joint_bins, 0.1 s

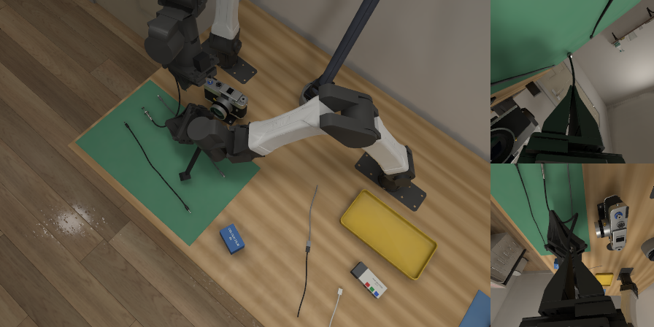R joints 19 -10 96 82 78 -70, 300 -223 193, 13 27 -95, -99 3 -13, 6. L joints 52 42 94 -25 46 -63, 360 -238 66, -14 -95 -26, 64 -29 71, 3. Camera 611 180 911, -33 -21 -92, -65 76 5

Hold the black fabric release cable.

133 126 137 127 129 129 0 126 126 139 122 126 102 0
